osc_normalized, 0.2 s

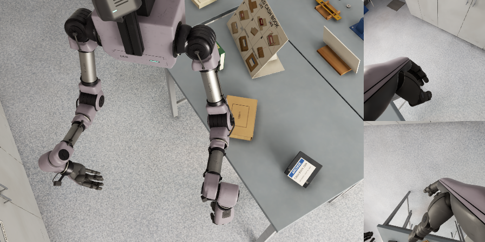R 484 -117 192, -11 96 -24, 6 -24 -97, 96, tips 15 -12 123, 26 105 124, 5 106 125, -16 106 121, -40 102 103. L 489 370 155, -39 -33 -86, -81 -32 49, 22, tips 15 -29 124, 22 -65 125, 5 -66 125, -12 -66 122, -32 -66 110. Base. Camera 838 386 1581, -45 -15 -88, -22 97 -5

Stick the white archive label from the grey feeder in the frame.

[0.055, 0.049, 0.007, 0.002, 0.001, 0.049, -1.00, 0.000, 0.000, 0.000, 0.000, 0.000, 0.000, 0.000, 0.000, 0.000, 0.000, 0.000, 0.000, 0.000, 0.000, 0.000, -0.047, 0.236, -0.058, 0.167, 0.043, -0.208, 0.52, 0.000, 0.000, 0.000, 0.000, 0.000, 0.000, 0.000, 0.000, 0.000, 0.000, 0.000, 0.000, 0.000, 0.000, 0.000, 0.000, 0.000, 0.000]
